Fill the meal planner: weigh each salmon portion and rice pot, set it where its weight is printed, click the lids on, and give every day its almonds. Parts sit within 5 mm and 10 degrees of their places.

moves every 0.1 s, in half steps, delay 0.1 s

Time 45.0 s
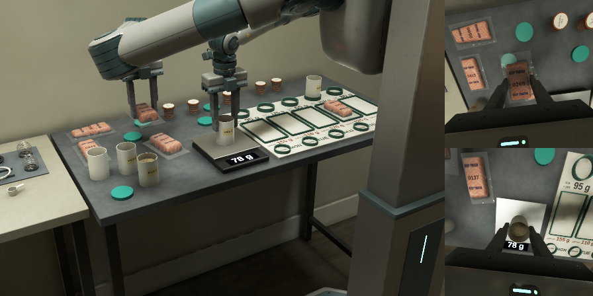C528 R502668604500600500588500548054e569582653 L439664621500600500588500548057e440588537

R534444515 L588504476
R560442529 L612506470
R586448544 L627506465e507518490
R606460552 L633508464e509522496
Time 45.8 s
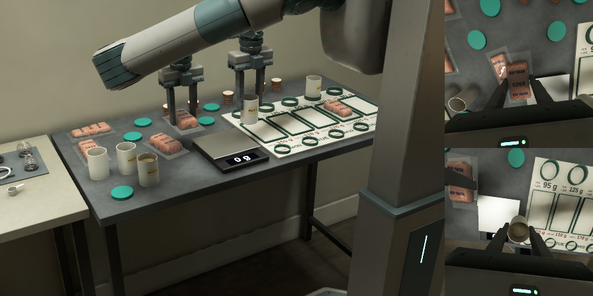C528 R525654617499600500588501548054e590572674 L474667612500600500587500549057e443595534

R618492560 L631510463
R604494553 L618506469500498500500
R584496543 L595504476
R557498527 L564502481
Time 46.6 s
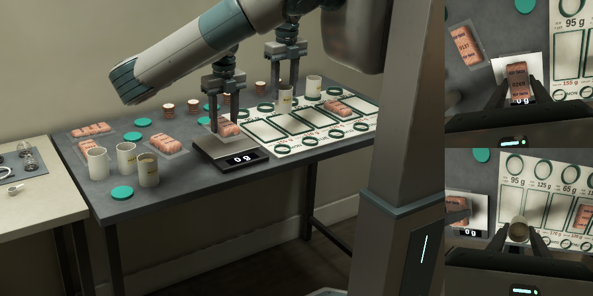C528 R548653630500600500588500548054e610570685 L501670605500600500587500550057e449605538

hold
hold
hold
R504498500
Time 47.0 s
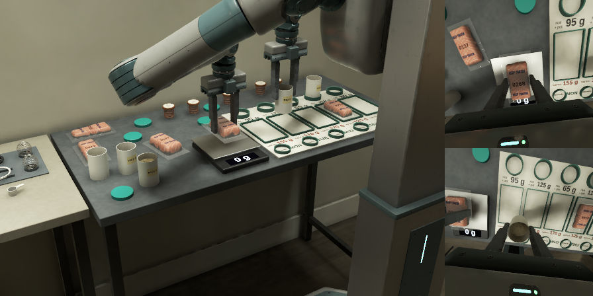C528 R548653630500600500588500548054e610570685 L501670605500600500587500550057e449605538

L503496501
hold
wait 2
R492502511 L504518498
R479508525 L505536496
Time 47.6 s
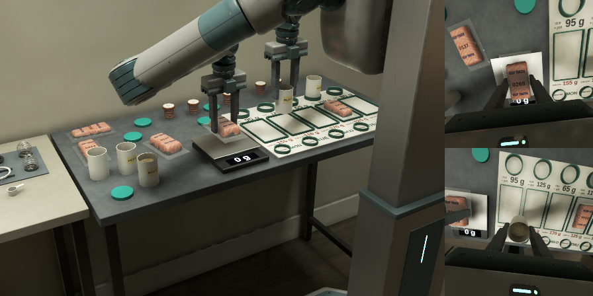C528 R548653630500600500588500548054e611570685 L501670606500600500587500550057e449605539

R459516550 L505548496
R442522569 L503546496
R430524586 L502530499
R421526592 L502516499500500500519
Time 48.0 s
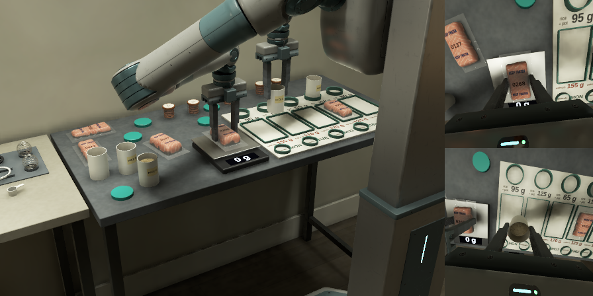C528 R539657640501600500588499548054e609571684 L501678605500600500587500550057e451608537

R420528594
R420528594
R422528594
R424526588 L504494498
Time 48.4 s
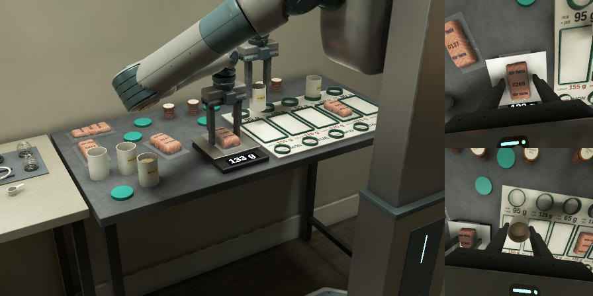C528 R525662655501600499588499548054e603572681 L501679605500600500587500550076e451608537

R437522573 L504478498
R453516555 L502458499
R473508532 L500436500e483472517
L494422501
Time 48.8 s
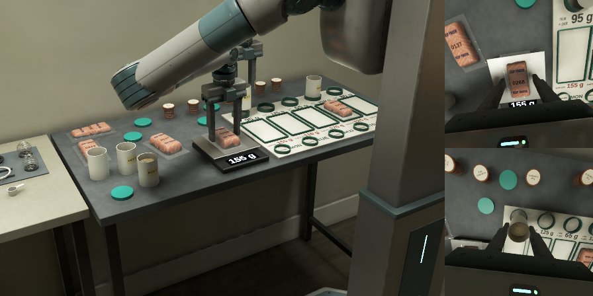C528 R516665666501600500588500548054e597574678 L501674605500600500587500550076e450606538

L471428505
L442446507500496500500
L407472513500492500500
L381494516500486500500
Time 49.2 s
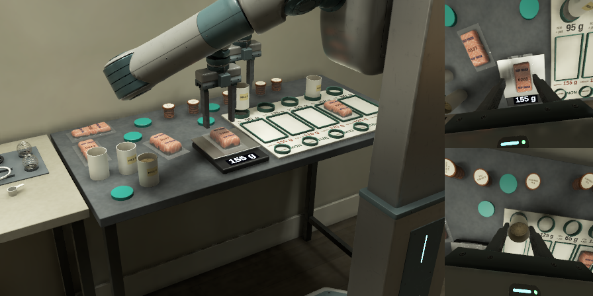C528 R516665666500600500588500548054e597574678 L493664607500600500586500551076e445599536

L367510518500484500500
L365520519500482500500
L366528520501482502500
L372530520501484502500
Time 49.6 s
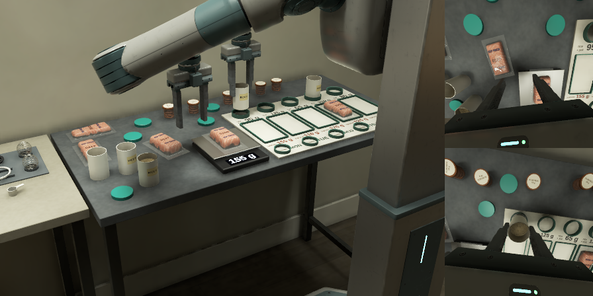C528 R516665666500600500588500548054e597574678 L471667610501600500581500559076e442593530

L394528514501488502500
L421522510501492502500
L454512506
L478504501
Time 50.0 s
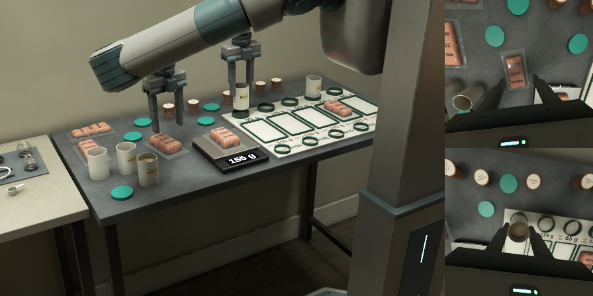C528 R516665666500600500588500548054e597574678 L455672612501600500577500564076e442592528

hold
hold
hold
R503508501 L502516499
R501520502 L502534499
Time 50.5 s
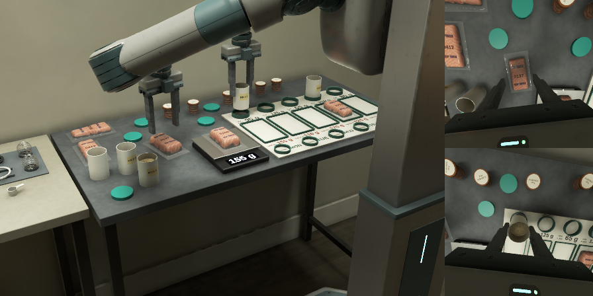C528 R516665666500600500588500548054e597574678 L454672612500600500577500564076e442592528

R503532501 L504560498
R502536499 L502572499
R502532499 L503568501e515526513
R502524499 L502552499
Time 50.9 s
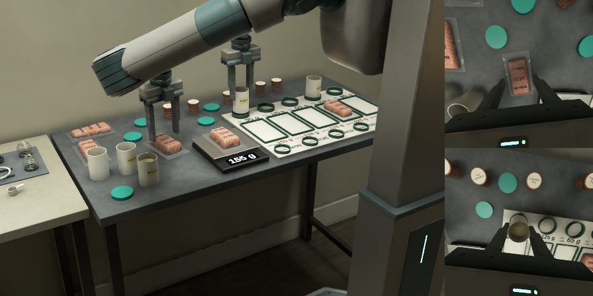C528 R516671666500600500588500548054e596578676 L454682612500600500577500564076e444597529

R503512501 L502528499
R504506498 L504512498
hold
hold
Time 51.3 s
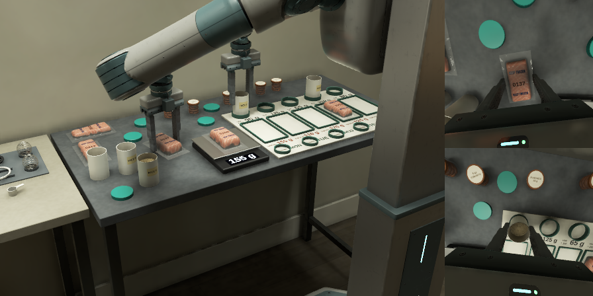C528 R515673667500600500588500548054e596578676 L454687612500600500577500564076e445598530

hold
R504500498500500500514 L502498499500500500460
L502498499500500500460
L502498499500500500462
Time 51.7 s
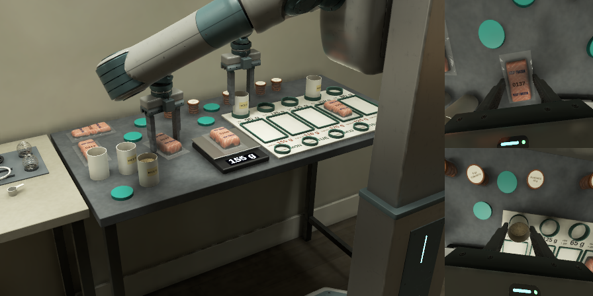C528 R516673667500600500588500548068e596579676 L454687612500600500577500564056e445598530

hold
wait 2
R502494499
R502480499
R502462499 L504494498
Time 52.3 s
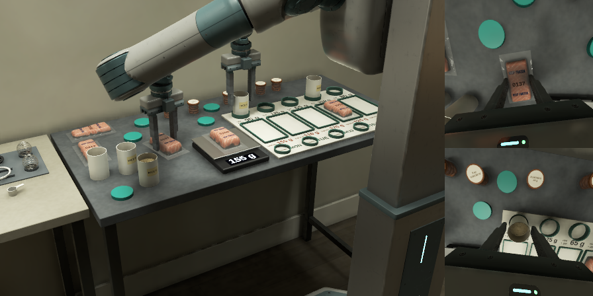C528 R515673667500600500588500548068e596578676 L454687612500600500577500564055e445598530

R504436498 L504486498
R502416495 L502474499
R497412475 L496452497
R492424451500500500503 L490434493
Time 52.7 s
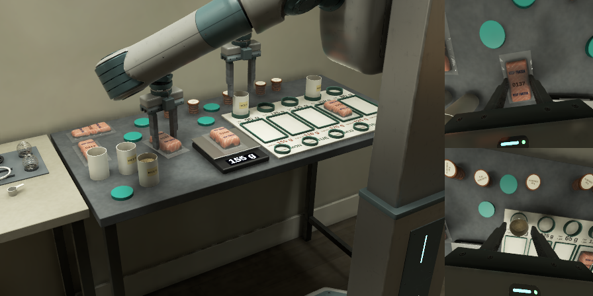C528 R515661666500600500588500547068e597571679 L454684612500600500577500564055e444596529

R484446419 L478412486
R478466396500498500504 L466400478
R472486378 L458396476
R471500372 L457402474
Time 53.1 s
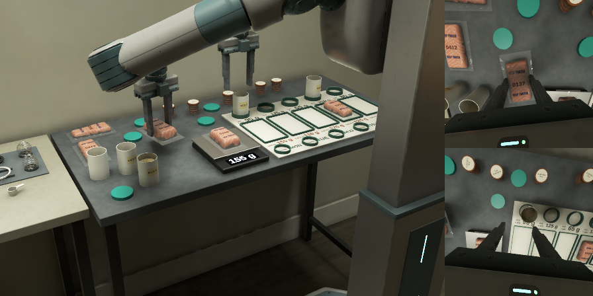C528 R512655651500600501588500548075e591568676 L449669609500600500577500564055e440589525

R473512371 L463420478
R473518371 L475440483
R474522373498498501500 L487464491
R472526374
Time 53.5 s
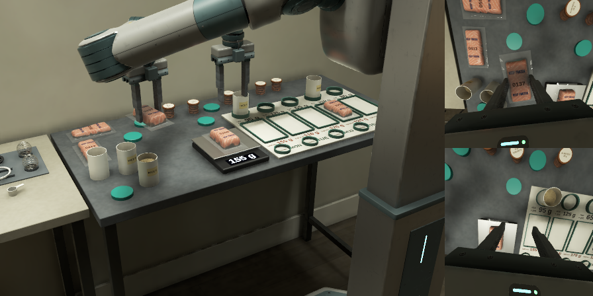C528 R507657632500600501588500548075e583571670 L444659606500600500577500564055e439583522

R473528376
R474530382
R479524404
R486520427
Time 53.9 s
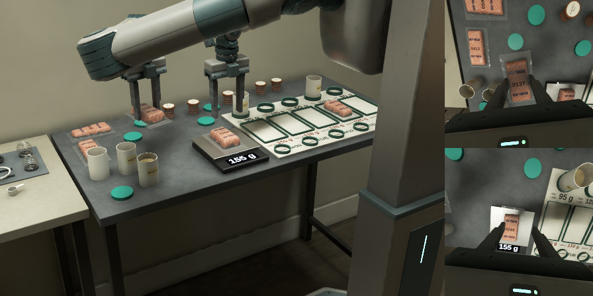C528 R502662611500600500587500549075e571577658 L443658606500600500577500564055e438582521

R494510459
hold
R502500495
hold
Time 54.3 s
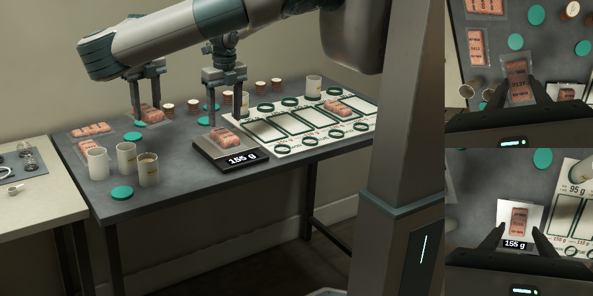C528 R501664606500600500587500549075e569578655 L443658606500600500577500564055e438582521

L502496499
hold
hold
R504514498
R502532499
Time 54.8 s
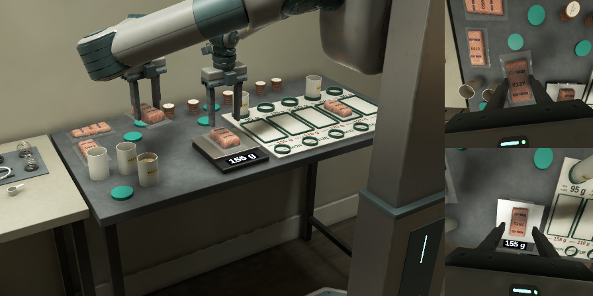C528 R501664605500600500587500549075e569578655 L443658606500600500577500564055e438582521

R502558499
R500572500500498500500
R502568499
R502550499
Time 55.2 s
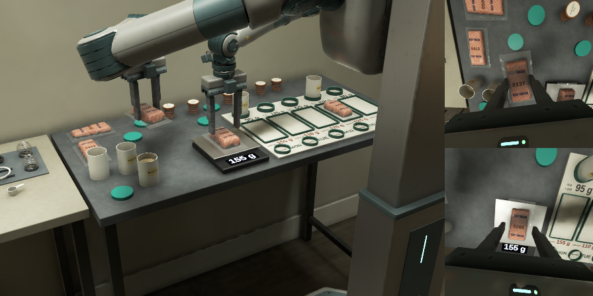C528 R501673605500600500587500549075e569584652 L443658606500600500577500564055e438582521

R504528498
hold
hold
hold
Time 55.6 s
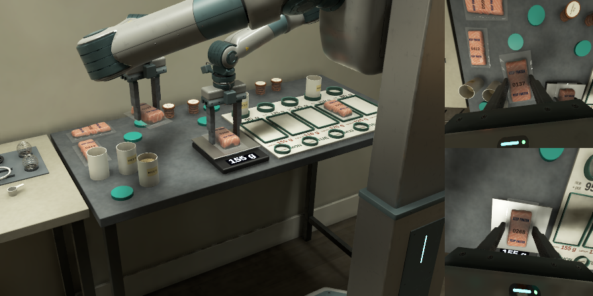C528 R501679605500600500587500550075e569586651 L443658606500600500577500564055e438582521

R503498501500500500460
R502498499500500500460
R502498499500500500473
hold
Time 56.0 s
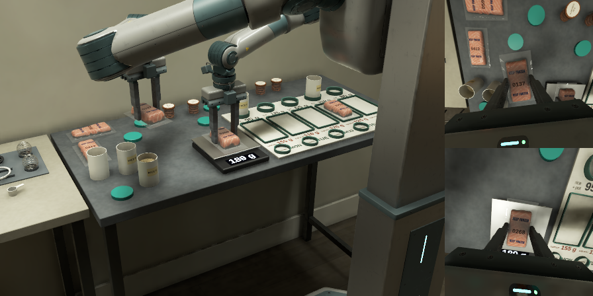C528 R501679605500600500587500550057e569586651 L443658606500600500577500564055e438582521

hold
hold
hold
hold
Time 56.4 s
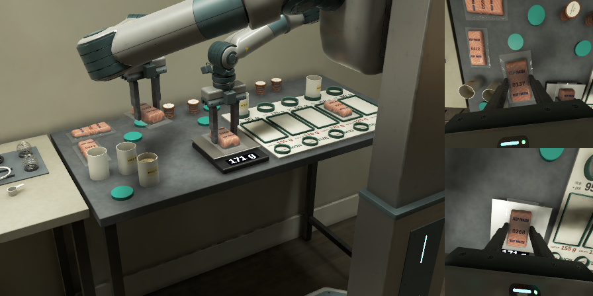C528 R501679605500600500587500550057e569586651 L443658606500600500577500564055e438582521

R504496498
R504484498
R505470502
R517456512
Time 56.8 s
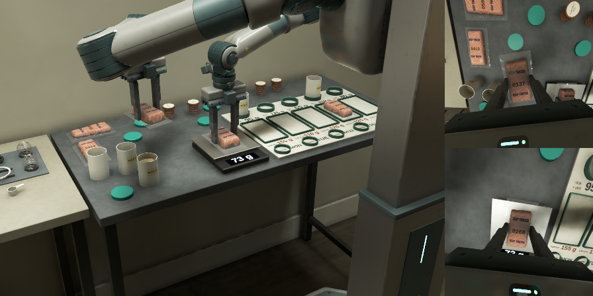C528 R501678605500600500587500550057e569585651 L443658606500600500577500564055e438582521

R534452526
R560460549500502500500
R585474569
R601492583
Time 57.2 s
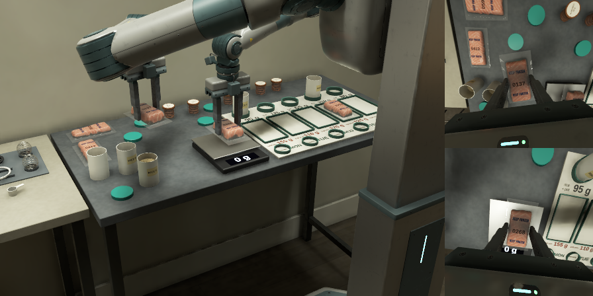C528 R507671611500600500587500549057e576581660 L443658606500600500577500564055e438582521

R607506587500502500500
R607516587
R602520582
R587520568
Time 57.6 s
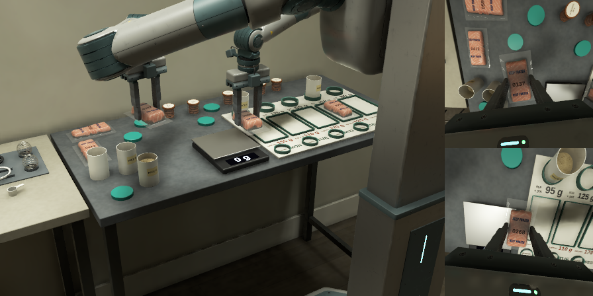C528 R523672625499600500587501548057e592580673 L443658606500600500577500564055e438582521

R566516551499502498500
R540508530
hold
hold
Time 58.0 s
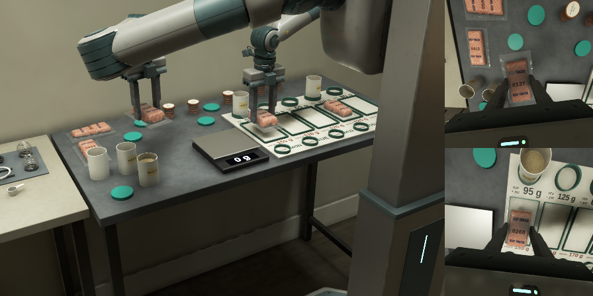C528 R533675634500600499588500548057e601580678 L443658606500600500577500564055e438582521

R503498501
hold
hold
R504510498
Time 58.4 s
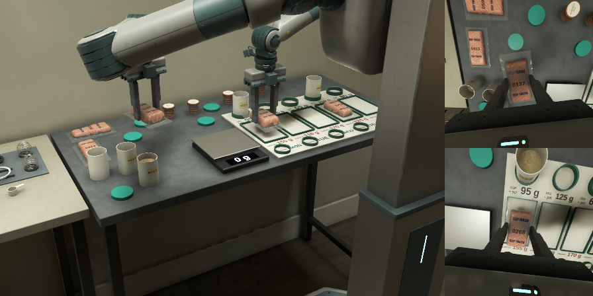C528 R533675634500600500588500548057e601580678 L443658606500600500577500564055e438582521

R504524498501498502500
R504538498
R502540499 L505496497
R502536499 L519500498
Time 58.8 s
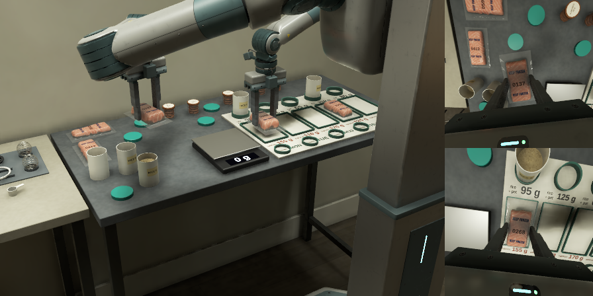C528 R533680634500600500588500548057e601583677 L443658606500600500577500564055e438582521

R502528499 L537504498
L565510498500504500500
R504506498500500500510 L592514499500508500500
R504502498500500500506 L613518496500510500500
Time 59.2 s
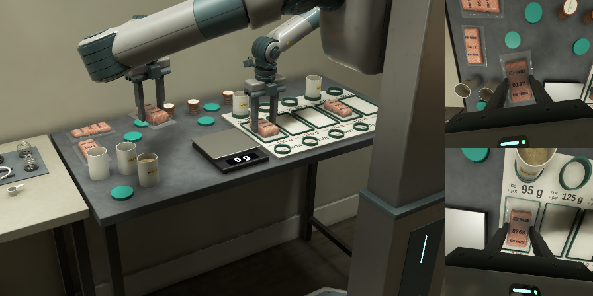C528 R533684634500600500587500549057e601585676 L449659606500600500578500563055e439585522

L622520496500512500500e512534530
L626522496500514500500e514538535
R503496501 L627522498500514500500e517542541
R503480501 L629522497499514498500
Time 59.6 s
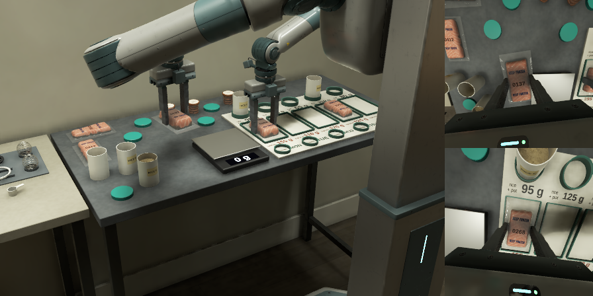C528 R533685634500600500587500549063e601586676 L469663606499600500582500557055e441591527

R503458501 L628522495499512498500
R505422502 L626522496499512498500
R510396502500500500513 L617520496500510500500
R527384511 L598516496500508500500
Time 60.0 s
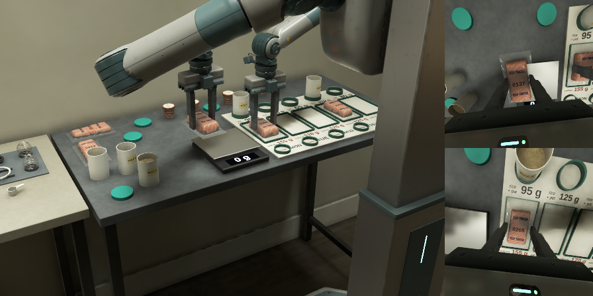C528 R533677634500600500587500548063e601580678 L489668606500600500586500551055e446600535

R544388519 L573512497
R554412526 L546506499
R550440523
R535468514
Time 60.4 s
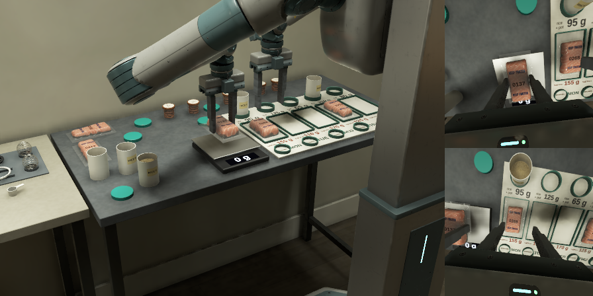C528 R539661637499600500588501548076e607571683 L500670605500600500587500549055e449604538

R519486507
hold
hold
hold
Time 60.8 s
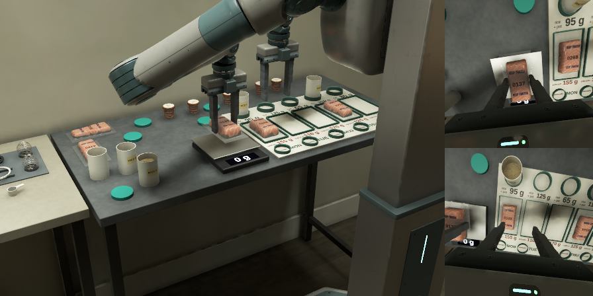C528 R543658639500600500587500548076e611568685 L501670606500600500587500549055e449605539

R504498500
L504508498
L503526496
L503542496
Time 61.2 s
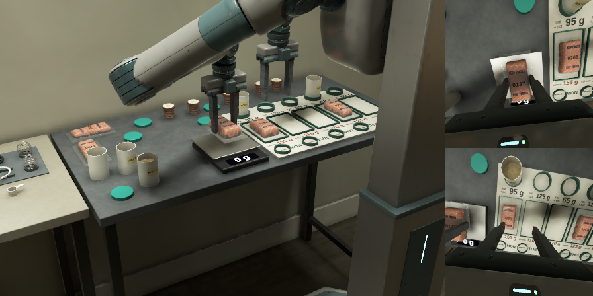C528 R543657639500600500588500548076e611568685 L501672606500600500587500549055e449605538

L503548496
L504538498
L504522498
L504508498501500502521
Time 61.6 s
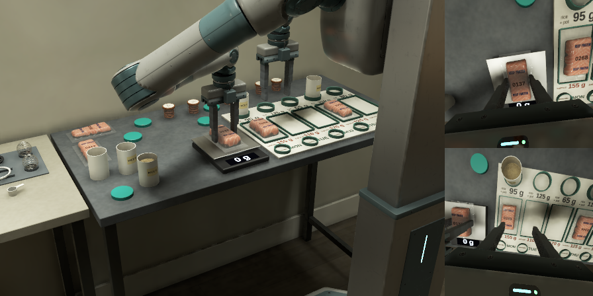C528 R543657639500600500588500548076e611568685 L501679605500600500587500549055e451608537

hold
hold
hold
hold
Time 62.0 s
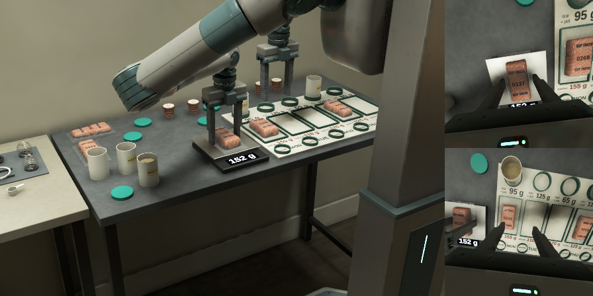C528 R543657639500600500588500548076e611568685 L501679605499600500587501549076e451608537

L503498501
L503488501
L503470501
R495500494 L502448499
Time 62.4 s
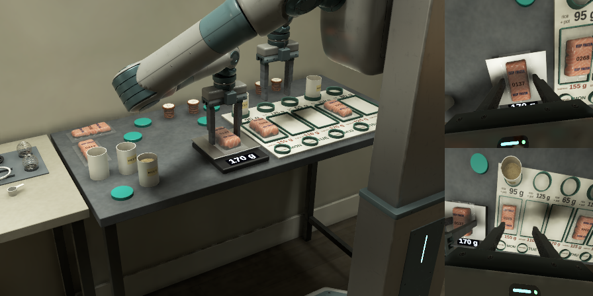C528 R543658639500600500588500548076e611568685 L501677605499600500587501549076e451608537

R481502482 L501428497
R459504464 L487424486500500500500e474460497
R434508443 L465430468e464446470
R413512426 L439444445
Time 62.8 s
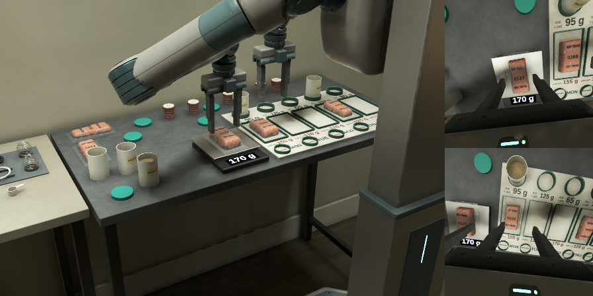C528 R537658635500600500588500548076e604569682 L499666604499600500587501549076e447602537

R399514417 L418458428
R395514412 L405470414
R393512413501498502500 L399480410500502500500
R396512414 L396486409
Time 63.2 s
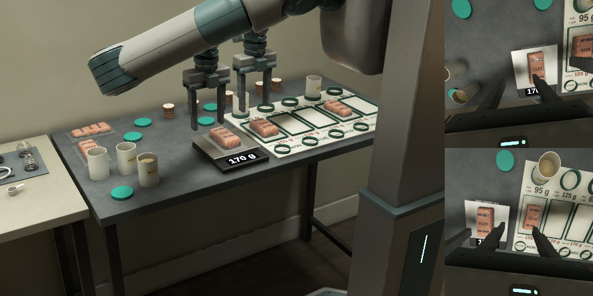C528 R520661621501600500587500548076e585574671 L484661591500600500587500549076e441589518

R399512415 L396490409
R410512425 L396494409
R427510439 L395496408
R453506460 L395498408
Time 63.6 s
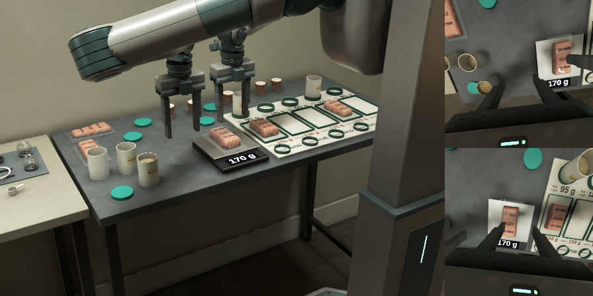C528 R506663609501600500587500549076e573576660 L469660578500600500588500548076e439576503

R477502480 L396500409
L410500421
R501498497 L427500437
L453500456
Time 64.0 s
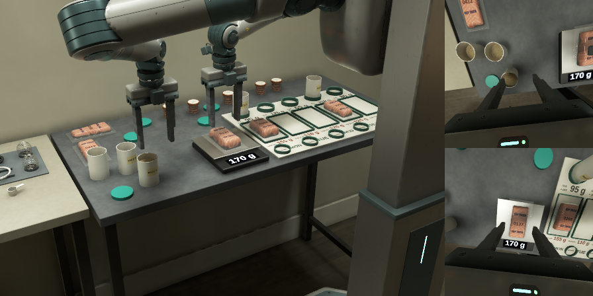C528 R501664605500600500587500549076e568577655 L453660563500600500588500548076e441560488

L474498477500502500500
L490498489
hold
hold
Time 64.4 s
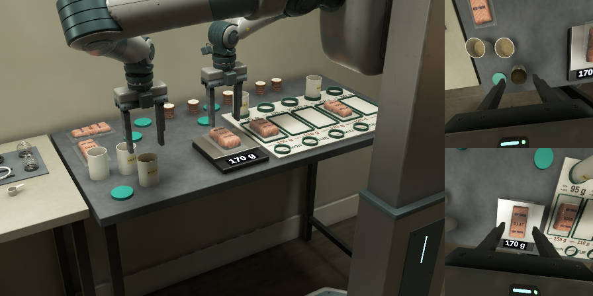C528 R501664605500600500587500549076e568577655 L448661559500600500588500547076e442554484

hold
R502514499 L504512498
R502534499 L504528498
R502560499 L504554498
R502574499 L504570498
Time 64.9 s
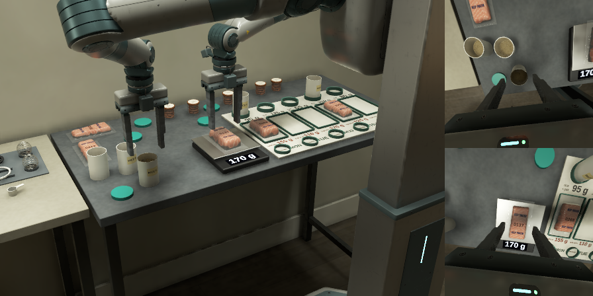C528 R501667605500600500587500549076e568578654 L448663559500600500588500547076e442555484

R503568501 L504570500
R502550499 L504556500
R503528501 L504534498
hold
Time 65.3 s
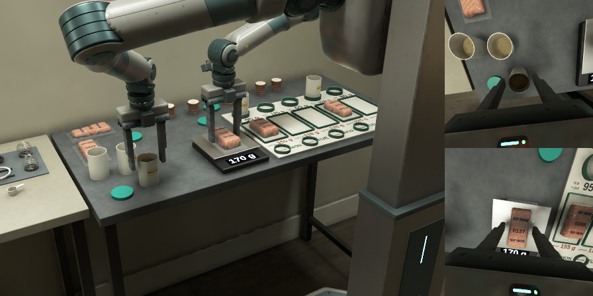C528 R501678605500600500587500549076e568585651 L448675559500600500588500548076e441562487

hold
hold
hold
R502498499500500500460 L503498501500500500471
R502498499500500500460
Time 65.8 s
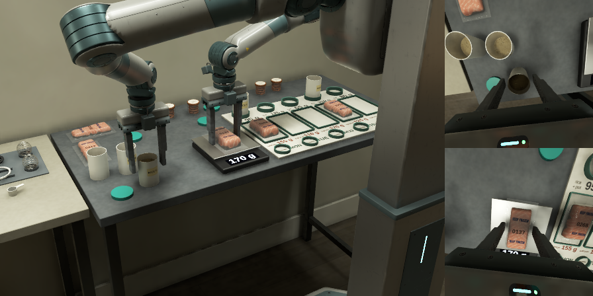C528 R501679605500600500587500549071e569586651 L448676559500600500588500547076e441563487

R504496498500500500474
hold
hold
L502498499500500500492
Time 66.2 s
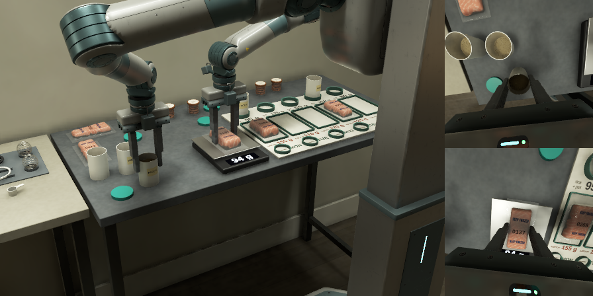C528 R501679605500600500587500549056e568586651 L448676559500600500588500548054e441563487

L502488499
R502498499 L504472500
R502490499 L516456510
R502476499 L537444527
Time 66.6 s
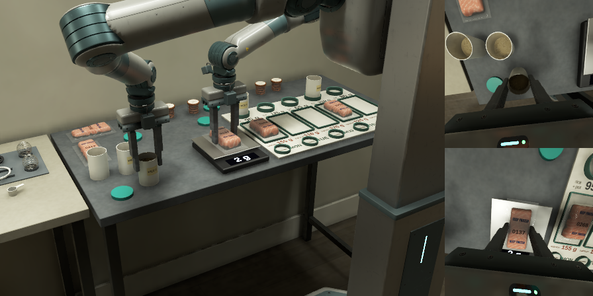C528 R501679605500600500587500549056e568586651 L448674559500600500588500548054e441561487

R515462508 L562444548
R537452522 L586450566
R565452540 L601460579e489566567
R591458559 L609468586e491580584
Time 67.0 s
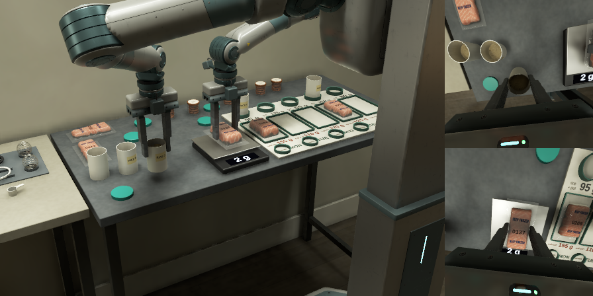C528 R503674606500600500587500549056e570583654 L456666566500600500588500548054e441564490

R611470572 L610474590e494588600
R622478578 L612478589
R626486580 L612482589
R626490580 L614486588
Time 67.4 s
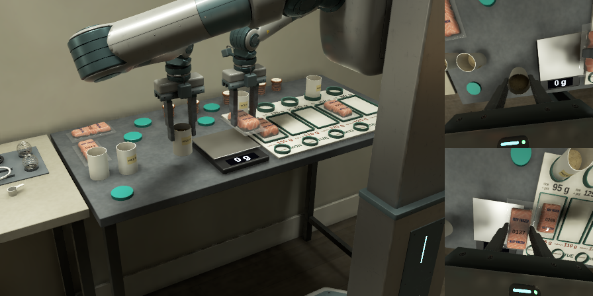C528 R521669619499600500587501549056e588577672 L475662582500600500588500548054e439582509

R626496580 L613488586
R628500580499502498500 L610490585
R628502580 L598492578
R626504580 L580494562
